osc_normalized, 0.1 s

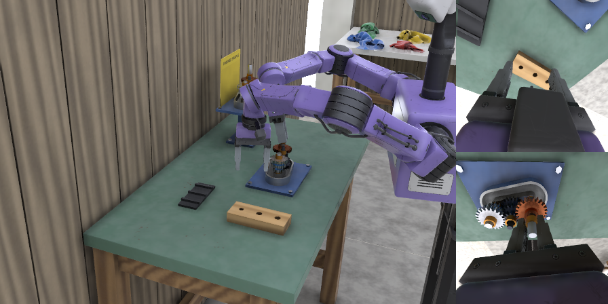R 468 -125 127, -24 0 -97, 0 -100 0, 21. L 530 140 143, 0 0 -100, -98 -18 0, 70. Base. Camera 337 1485 807, 17 -89 -42, -98 -20 2

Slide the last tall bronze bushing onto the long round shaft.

[-0.002, 0.001, -0.010, 0.000, 0.000, 0.000, 0.60, 0.000, 0.000, 0.000, 0.000, 0.000, 0.000, -0.49, 0.000, 0.000, 0.000]
